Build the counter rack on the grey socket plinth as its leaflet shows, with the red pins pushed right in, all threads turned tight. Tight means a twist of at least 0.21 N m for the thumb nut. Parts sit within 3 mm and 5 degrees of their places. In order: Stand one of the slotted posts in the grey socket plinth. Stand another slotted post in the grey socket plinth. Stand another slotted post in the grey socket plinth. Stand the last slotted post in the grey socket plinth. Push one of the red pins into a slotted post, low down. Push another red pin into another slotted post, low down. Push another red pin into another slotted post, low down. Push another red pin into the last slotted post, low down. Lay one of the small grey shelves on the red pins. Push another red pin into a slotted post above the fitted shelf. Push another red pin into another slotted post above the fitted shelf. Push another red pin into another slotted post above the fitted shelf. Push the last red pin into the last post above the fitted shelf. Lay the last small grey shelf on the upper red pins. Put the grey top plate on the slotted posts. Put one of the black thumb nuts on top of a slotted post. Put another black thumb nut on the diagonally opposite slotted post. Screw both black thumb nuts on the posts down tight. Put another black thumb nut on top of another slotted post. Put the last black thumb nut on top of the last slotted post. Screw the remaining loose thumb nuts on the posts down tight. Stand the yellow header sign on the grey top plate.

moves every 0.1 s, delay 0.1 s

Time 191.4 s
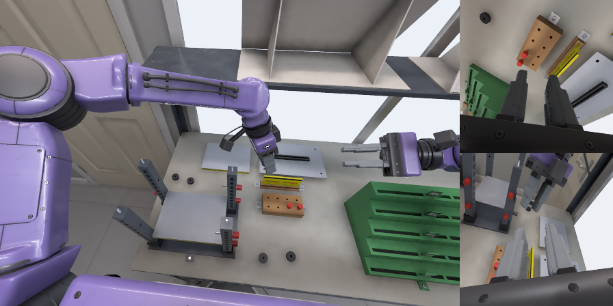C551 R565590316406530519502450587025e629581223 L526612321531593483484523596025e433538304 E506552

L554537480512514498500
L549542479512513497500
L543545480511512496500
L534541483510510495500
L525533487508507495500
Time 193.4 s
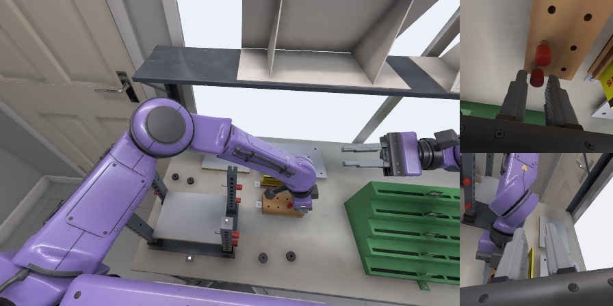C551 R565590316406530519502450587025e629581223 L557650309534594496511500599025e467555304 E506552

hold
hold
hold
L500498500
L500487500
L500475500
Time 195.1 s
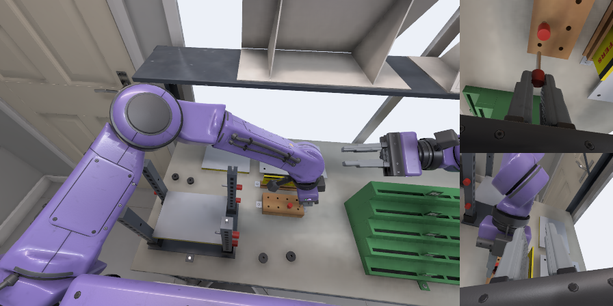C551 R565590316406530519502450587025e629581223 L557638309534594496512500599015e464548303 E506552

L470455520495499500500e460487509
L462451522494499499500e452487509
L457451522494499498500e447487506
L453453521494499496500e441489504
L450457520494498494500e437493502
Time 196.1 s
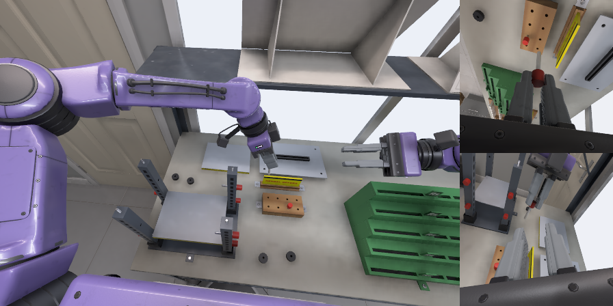C551 R565590316406529519502450587025e629581223 L524606324546588486507512599015e420542305 E506552

L436480511494495486500e427525476
L435483510494494485500
L434485508494494484500
L434487507493494482500
L434489505493494481500
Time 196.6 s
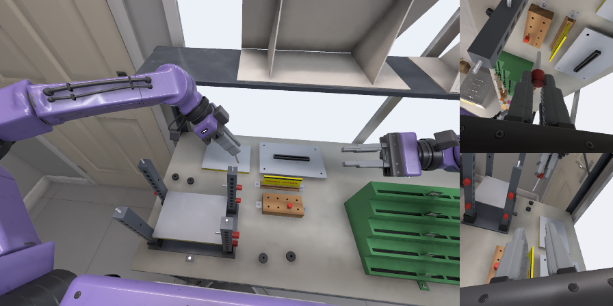C551 R565590316406530519502450587025e629581223 L498597329564575484503519598015e391551295 E506552

L433492504493494480500
L433495503493493480500
L434499502492493479500
L435502502492492479500
L437506502493492478500
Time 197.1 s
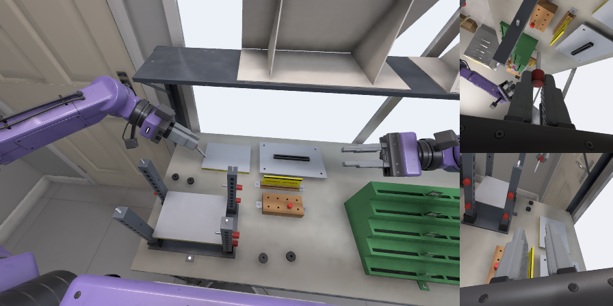C551 R565590316406530519502450587025e629581223 L471594331584553485500528596015e370566275 E506552

L438509502493492478500
L440513502494492478500
L442515502494492478500
L444518501494492478500
L447521500494492478500
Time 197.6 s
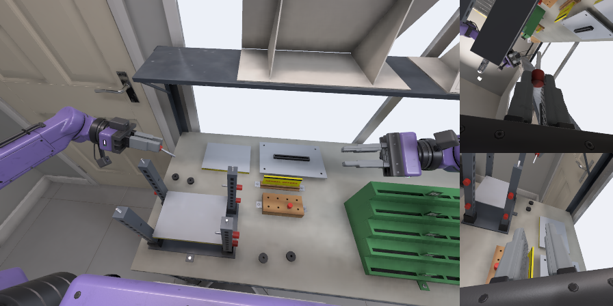C551 R565590316406530519502450587025e629581223 L446597332597523492499538593015e363576258 E506552

L451524496494492477500
L455527492494492477500
L462530485494493477500
L469533478494494478500
L482531474494496481500
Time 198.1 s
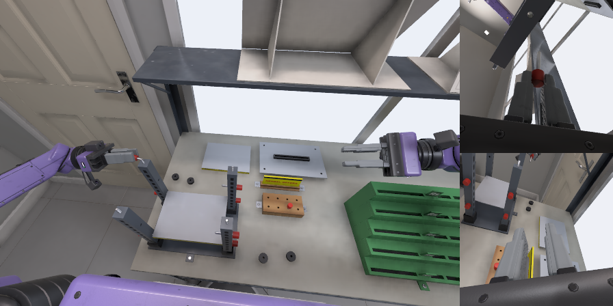C551 R565590316406530519502450587025e629581223 L426607330600491502502545589014e362579251 E506552

L495526476495497485500
L504517482497498490500
hold
hold
hold
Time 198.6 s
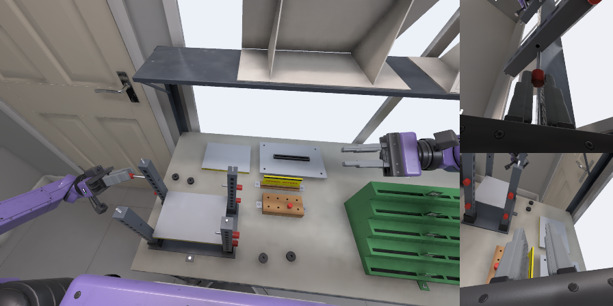C551 R565590316406530519502450587025e629581223 L422616321595471508508550586014e362580251 E506552

L500500499
hold
L501500499
L505500498
L510500497
L515500497
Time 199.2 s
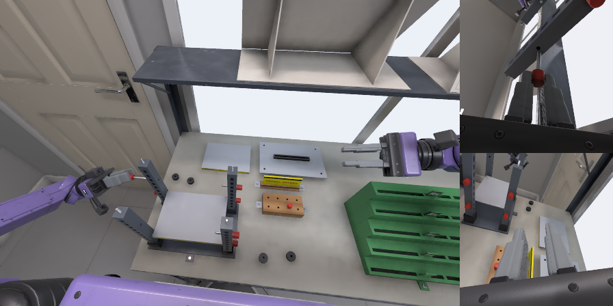C551 R565590316406530519502450587025e629581223 L423617321595471508508550586014e362580251 E506552

L519500497
L522500497
L524500497
L525500498
L523500498
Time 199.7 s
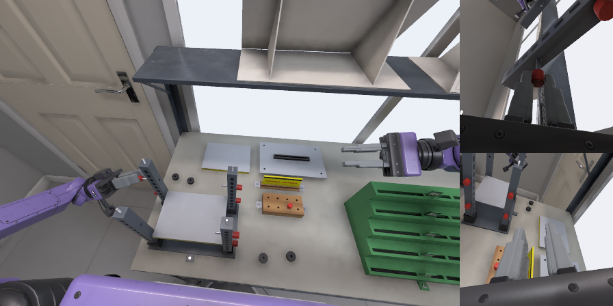C551 R565590316406530519502450587025e629581223 L430617320595471508508550586014e362580251 E506552

L515500498
L508500499
hold
hold
L499500500
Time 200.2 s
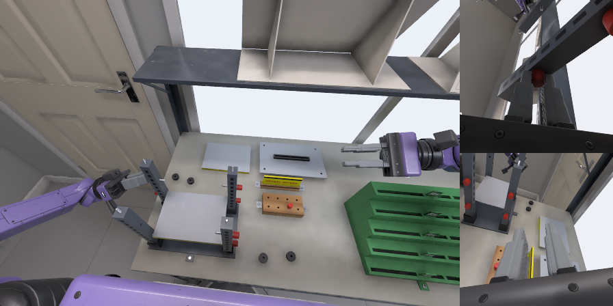C551 R565590316406530519502450587025e629581223 L436617319595471508508550586014e363580252 E506552

L498500500500501500510
hold
L498500500
hold
L497500500
L484501500
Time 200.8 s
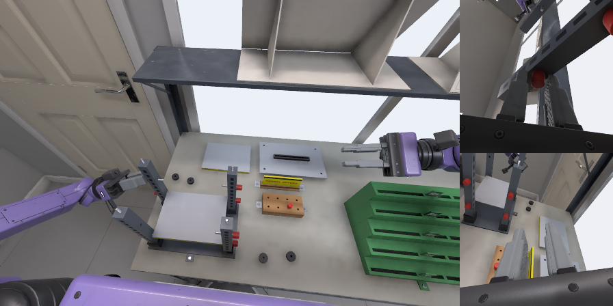C551 R565590316406530519502450587025e629581223 L435617319595471507509550586024e363580253 E506552

L472499500500499501500
L471482505499499504500e497500477
L482460510498498507500e497497467
L498443514498498511500e499499466
L510438515498497514500e500499471
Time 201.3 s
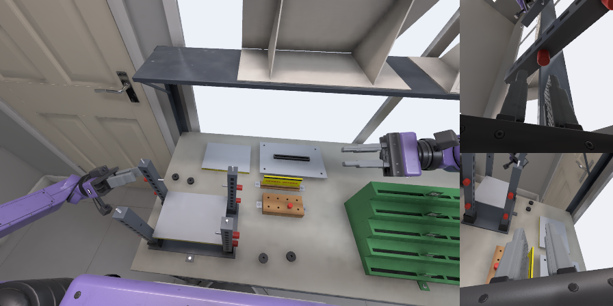C551 R565590316406530519502450587025e629581223 L428612320596474509506551586024e362580246 E506552

L524441515498497517500
L536449513497496519500
L549462511497496520500
L559473507498496521500
L566485504498496521500
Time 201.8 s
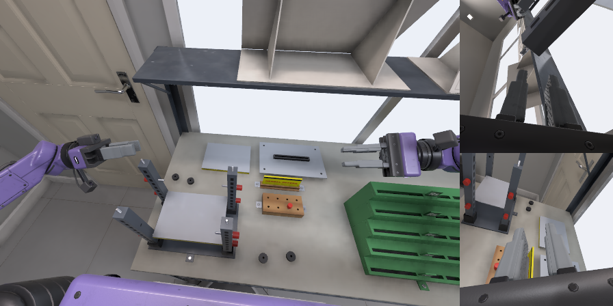C551 R565590316406530519502450587025e629581223 L437590326599498513490554584024e362580238 E506552

L569493502499496521500
L570500501498496521500
L570503500499495521500
L570505499499495521500
L570506498500494521500
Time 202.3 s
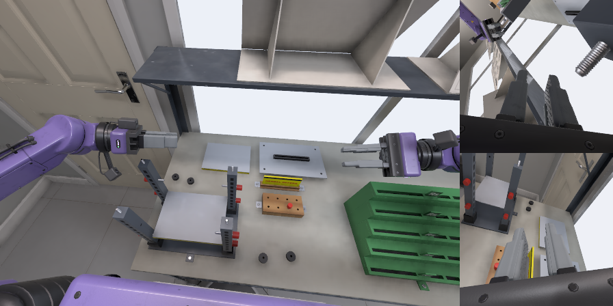C551 R565590316406530519502450587025e629581223 L465587327594529518470550581024e362576251 E506552

L570509497499494520500e524480571
L570512496499494520500e533476575
L568515494499494520500
L567518493500493520500
L565522492501493520500
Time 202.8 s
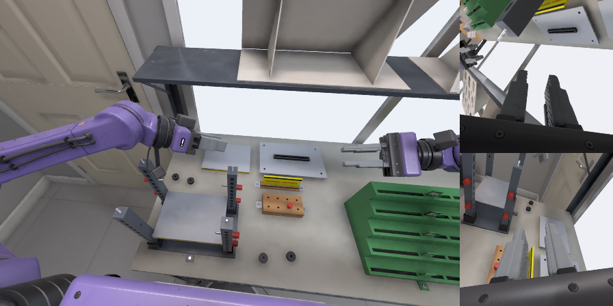C551 R565590316406530519502450587025e629581223 L493590326581554524451539578024e373567279 E506552

L564526491501492520500e576458559
L561531489501492519500e584462550
L559535487501491518500e589468541
L555541484501491517500
L551545482502492516500
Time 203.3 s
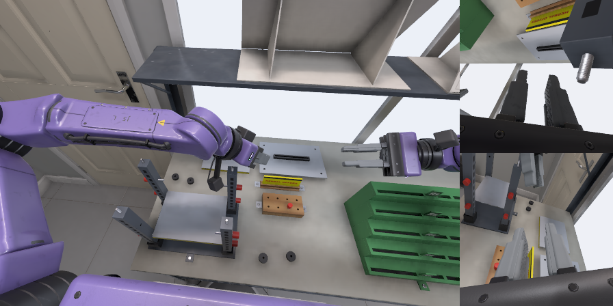C551 R565590316406530519502450587025e629581223 L519600322561573532434523572024e403551303 E506552

L545551480502492515500e589488513
L540554479502492514500e585498507
L534558477502493512500e578507503
L529558478502493510500e573512498
L522551480502494508500e559514496
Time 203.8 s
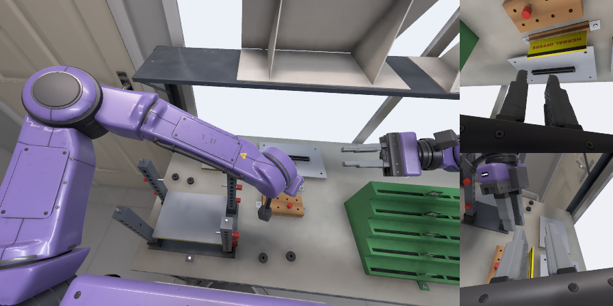C551 R565590316406530519502450587025e629581223 L538619314541583539423508564024e438546308 E506552

L515541484502496506500
L508526490
L502513495501499502500
L500504499
hold
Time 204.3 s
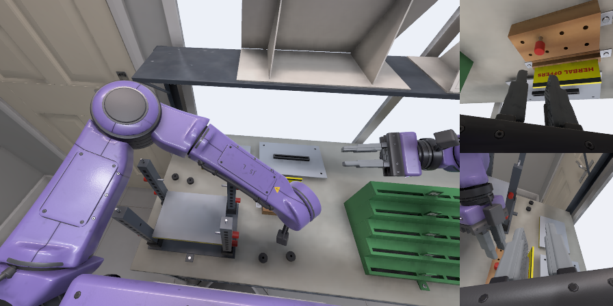C551 R565590316406530519502450587025e629581223 L545634308532585543420500560024e456550307 E506552

hold
hold
L501511502
L503522504499500501500
L504532506e509521504
L505535507
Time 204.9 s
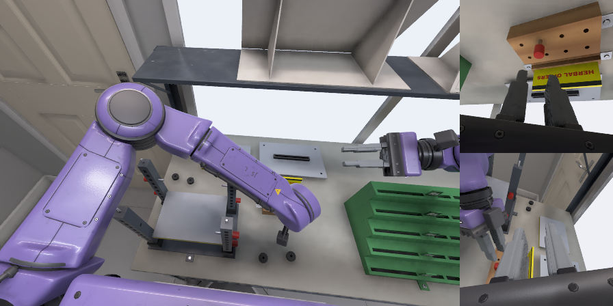C551 R565590316406530519502450587025e629581223 L545637309532585543419500559024e457552307 E506552

L505532506
L504525505
L502515503
hold
hold
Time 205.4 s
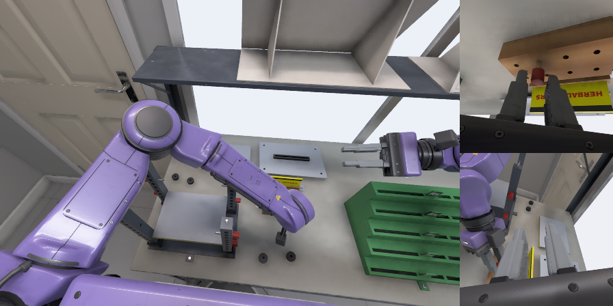C551 R565590316406530519502450587025e629581223 L547649311531585542419500559024e461560308 E506552

L500500500500500500476
hold
hold
hold
L499498500
L499487500
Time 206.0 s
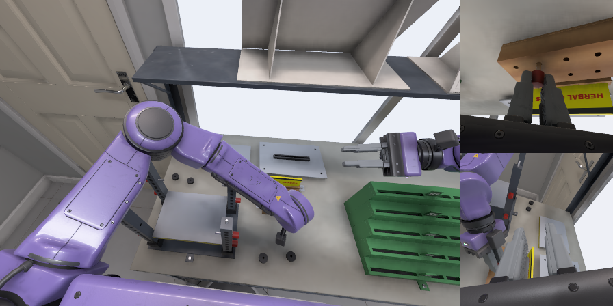C551 R565590316406530519502450587025e629581223 L547650311531585542419500559015e461560308 E506552

L499475500e492487500
L500467500
L500468500
L500478500
hold
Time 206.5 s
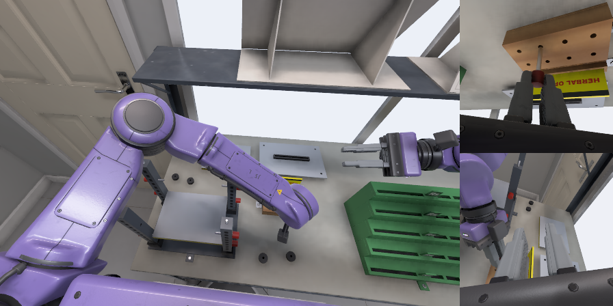C551 R565590316406530519502450587025e629581223 L547641311531585542420500559015e459555307 E506552

L500496500
hold
hold
hold
L491490495496497498500
L482480489491494496500
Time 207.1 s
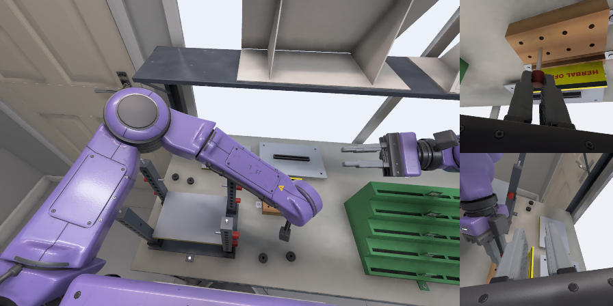C551 R565590316406530519502450587025e629581223 L547638311531585542419500559015e458553307 E506552

L471468484486490494500e459484505
L465463482482488494500
L461461483481486494500
L460461485480486494500
L459463486480485495500e442488496
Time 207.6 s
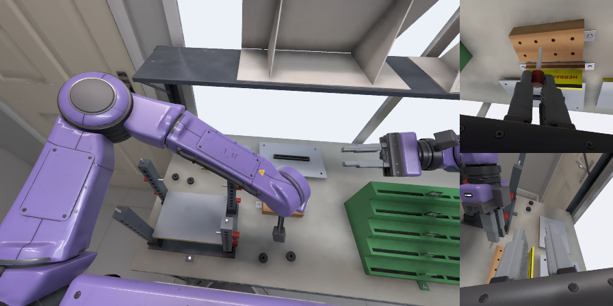C551 R565590316406530519502450587025e629581223 L537627305533589531413516547015e443547308 E506552

L458465488480485495500e441493494
L456467490480485496500e441497491
L455469492480485496500e441500488
L455471493480485497500e441503485
L455473494480485497500e443505481
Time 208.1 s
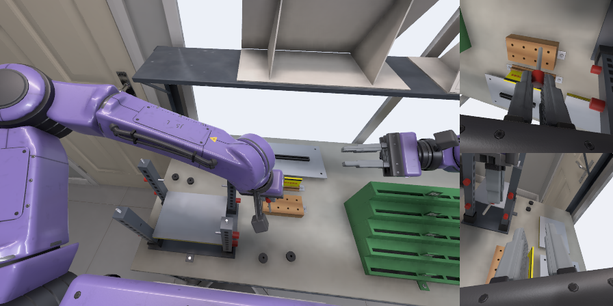C551 R565590316406529519502450587025e629581223 L519612301535593512408532521015e419544306 E506552

L454476495481485497500e444509478
L453478496481485497500e445512475
L452480497480485497500e446515472
L452481498480485497500e449517469
L452483498480485497500e452518466
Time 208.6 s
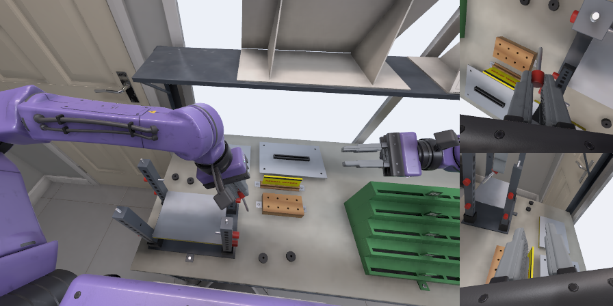C551 R565590316406529519502450587025e629581223 L501602299539592496408539492015e395548297 E506552

L452485498481484497500e454521463
L451487498481484497500e458523461
L450489498481484498500
L450491498480484498500
L450491498480484498500
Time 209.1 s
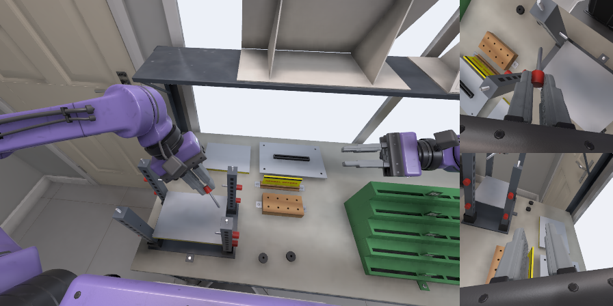C551 R565590316406530519502450587025e629581223 L481596299547586481416537461015e376556281 E506552

L450492498480484498500
L449492497480485498500
L449493497480485499500
L449493496480485499500
L449493496480485499500
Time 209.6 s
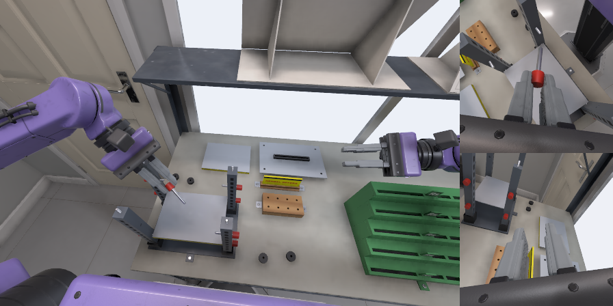C551 R565590316406530519502450587025e629581223 L460592298555578470429525435015e365568264 E506552

L449493495480485498500
L449493495480485498500
L450494494480486498500
L451496493480486498500
L453498492480486498500
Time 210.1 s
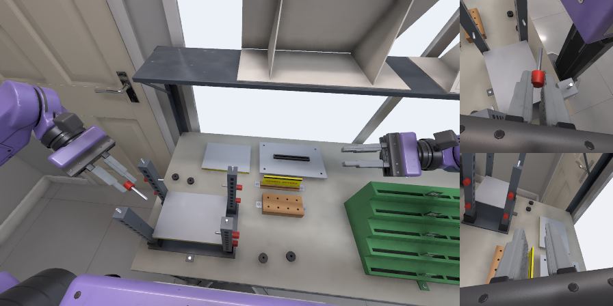C551 R565590316406530519502450587025e629581223 L440589296565567463446506416015e362579248 E506552

L456503491480485499500
L460508491480485499500e502508469
L465517490480485500500e503502469
L470525490480485500500e503495468
L476537489480485502500e504492470
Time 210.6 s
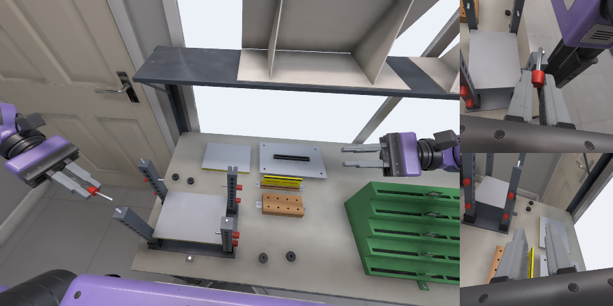C551 R565590316406530519502450587025e629581223 L422591293575554461465483408015e362584235 E506552

L483546489481485503500e504489473
L491556489482486504500e504492478
L497560489484487505500e504496483
L505552491487490504500
L510538493491493503500
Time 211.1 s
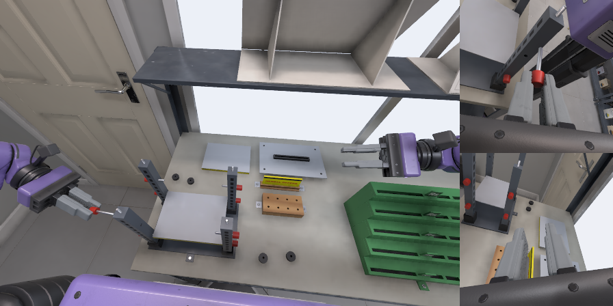C551 R565591316406530519502450587025e629581223 L415610288581546464484457411015e364581225 E506552

L510522495
hold
hold
L500500500500500501500
hold
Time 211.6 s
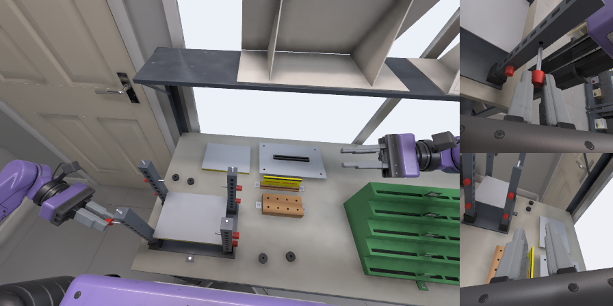C551 R565591316406530519502450587025e629582223 L418621286582546465491450414015e364583223 E506552

hold
hold
L506500499500500499500
L511501499500499498500
L516501498
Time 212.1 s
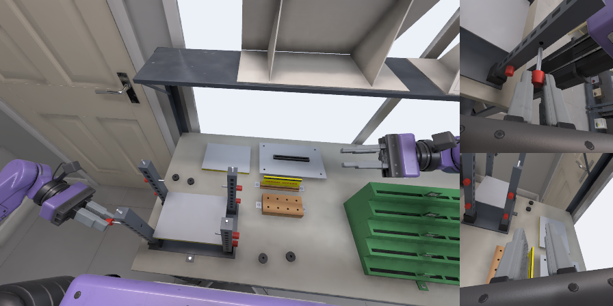C551 R565591316406530519502450587025e629582223 L419621286582546465491450414015e364583223 E506552

L519501498
L522500498
L525500497
L525500497
L522500497
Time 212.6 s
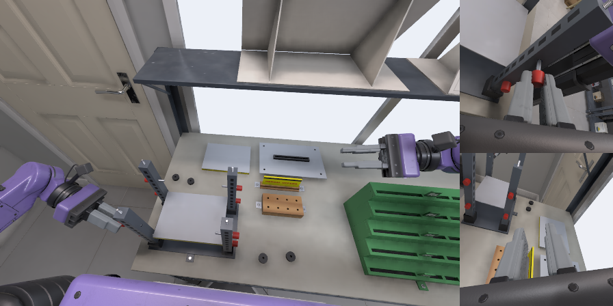C551 R565591316406530519502450587025e629582223 L428621285582545465491450414015e364583223 E506552

L516500498
hold
hold
hold
hold
L500501500
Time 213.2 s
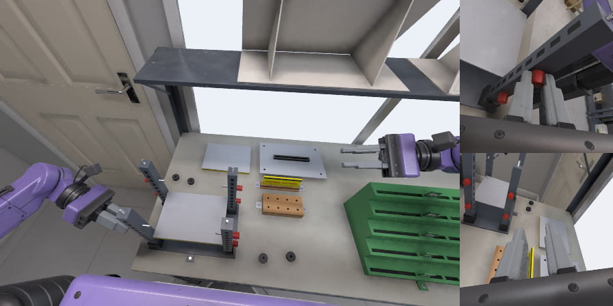C551 R565591316406530519502450587025e629582223 L432621285582545465491450414015e365583224 E506552

L498501500500500500510
hold
hold
hold
R499501501500499499475 L497498501
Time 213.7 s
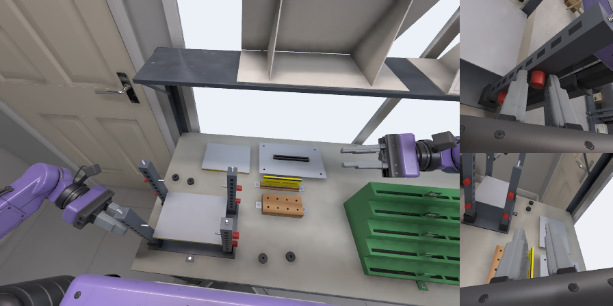C551 R565591316406530519502450587025e629582223 L432621285583545465491450414025e364583224 E506552

R494509505502497495500 L486493507501501500500
R488519510505494491500 L475489516503502500500
R481529516507491486500 L474493528508505500500
R477535520509489484500 L480502537514509501500
R475538523510488482500 L489508542518512502500
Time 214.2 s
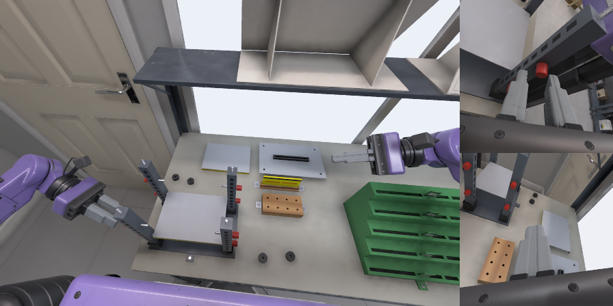C551 R561597320409538514490446584000e629575229 L425619290581546465489454412025e363583227 E506552

R475540524511487482500 L494511544520514502500
R476540524511487481500 L498510544520514502500
R476541524511487482500 L500510544521514503494
R476540525511487482500 L503509543521514503500
R476541526511486482500 L506509542521515503500
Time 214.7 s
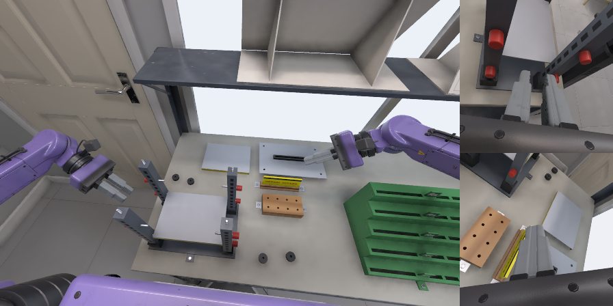C551 R551613330419559505461441571000e625559249 L423623308573558465471479407019e362580245 E506552

R476541527511486482500 L510510540520516502500
R477542528511486482500e468494550 L514511539519516502500
R477541529511486482500 L517512537519516502500
R477540530510486482500 L520514535519516503500
R477538532510486483500 L523515533519517503500
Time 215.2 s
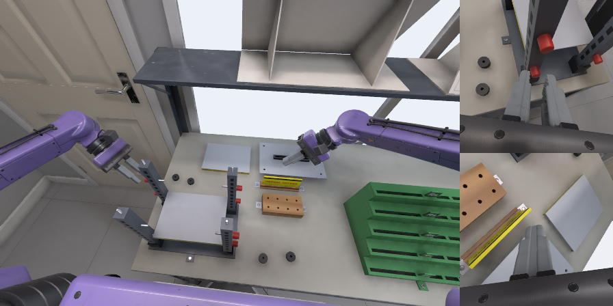C551 R541630341436577500434445551000e613554270 L428627324564569466451503413019e365574263 E506552

R477536533510486483500 L526516531518517503500
R478533535510485483500 L527517530518518503500
R478530536510485482500 L529518529518518503500
R479527538510485482500 L528519529518518503500
R479523539510486482500 L528519528517518504500
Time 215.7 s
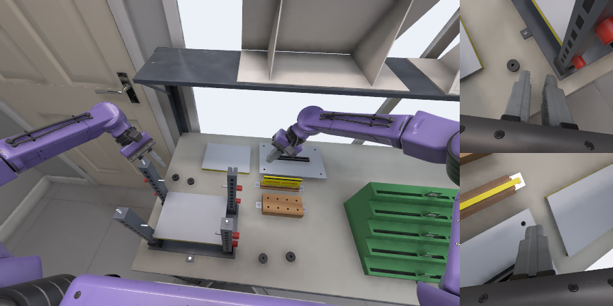C551 R532645355457590499413459528000e593555288 L438634337552580470430520431019e372571279 E506552

R482517535508488485500 L527519528517518504500
R486511528506491488500 L527520528517518505500
R492505517504495493500 L525519529517518505500
L523519530518518506500
R500500503 L521517531518518506500
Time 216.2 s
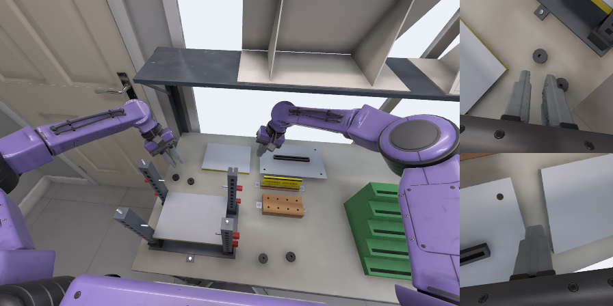C551 R526651366474596502404474512000e575560298 L449642348541589478414528457019e382570292 E506552

L520517532517518505500
L519515534517518505500e525508521
Re503503500 L517514536516519504500
L516512538515520504500
L514509538514520504500
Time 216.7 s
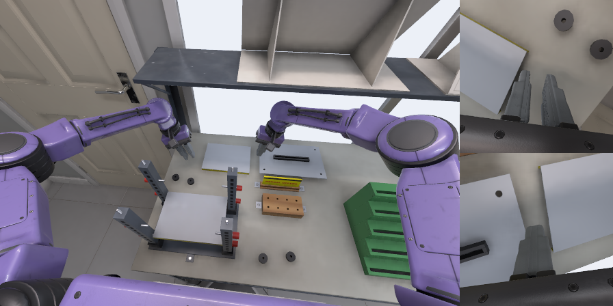C551 R526651367474597503404474512000e574561298 L456648362530595490405529488019e392572301 E506552

L512505535511517503500
L509503528508514502500
L505501518505508501500
hold
hold
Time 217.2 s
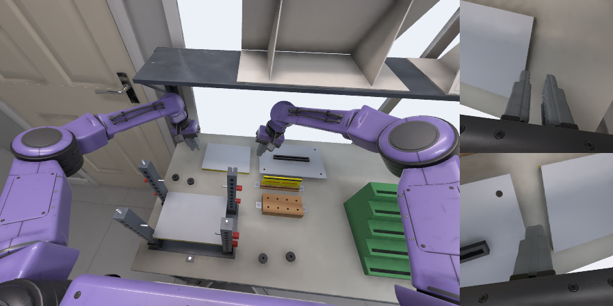C551 R526651367474597503404474512000e575561298 L460650374525597496404526511019e403575308 E506552

hold
hold
R495509500 L502510500501500500481
R490519500500500499500 L504520500
R487528499 L506530499
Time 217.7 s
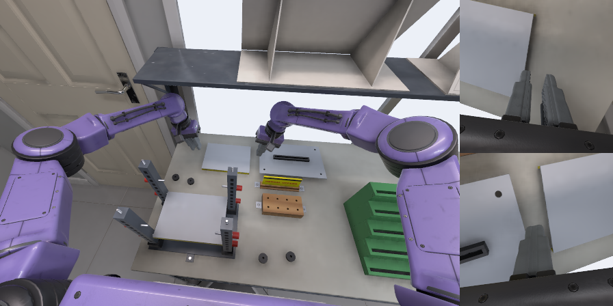C551 R525652367474597503404474512000e574561298 L461651375525597497404526511002e404575308 E506552

R488532500 L505533499e507518502
R491529500 L504529499
R494523500 L503523499
R494514500 L506513499
R493506500 L507507499
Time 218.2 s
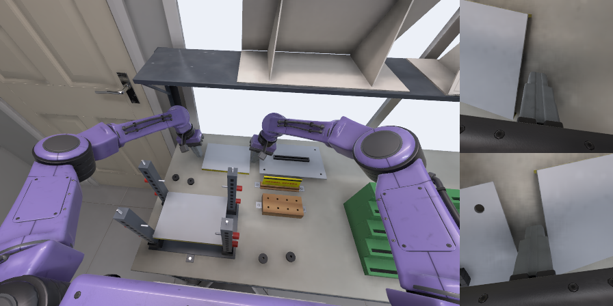C551 R521663367475597503404475512000e569569300 L463663374525597497404526512000e407581309 E506552

R491502501 L509502499
R492500501 L508500499
R494499501
R497498500 L503497500
R498493500 L502492500500501499500
